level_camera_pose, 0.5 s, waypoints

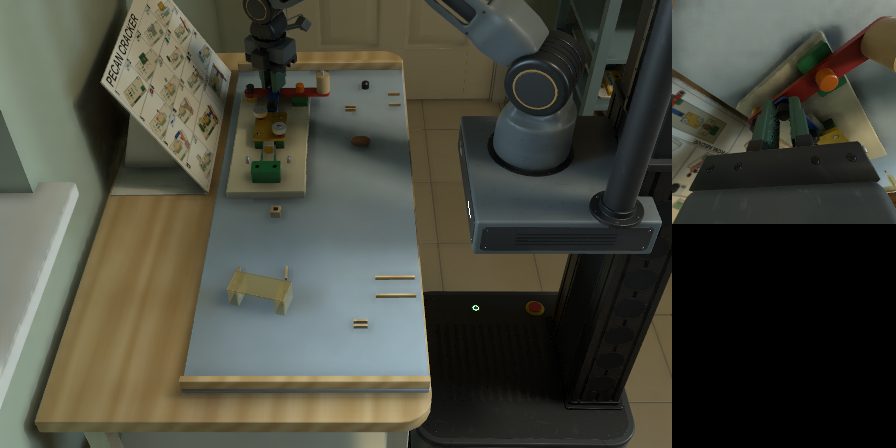R -154 949 1409, 0 100 0, 86 0 -52, 16. Base. Camera 1025, -2 70 72, 100 2 0
R462737602500600500586500448016 B500500500

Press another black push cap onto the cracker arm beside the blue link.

R462737602500600500586500449031
